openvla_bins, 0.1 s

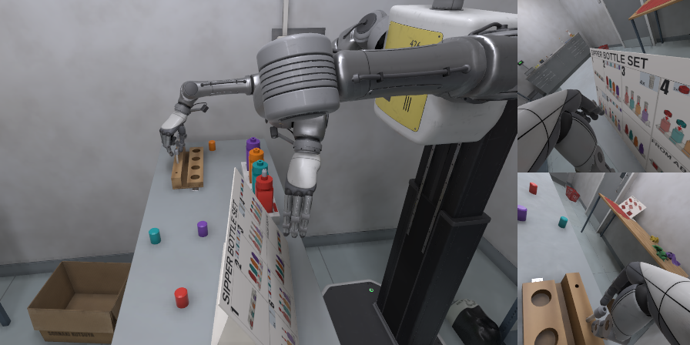R -322 -85 1295, 0 86 51, -66 38 -65, 14, tips 15 29 135, 16 73 136, 7 47 80, -11 43 71. L 83 99 788, 0 86 51, 21 -50 84, 104, tips 9 10 133, 25 -112 135, 6 -113 135, -11 -113 131. Base. Camera 696, 1 -86 -51

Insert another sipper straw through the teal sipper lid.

128 128 128 128 128 128 15 128 128 128 128 128 128 128 128 128 128 128 128 128 128 128 128 128 128 255 128 128 128 128 128 128 128 128 128 128 128 128 128 128 128
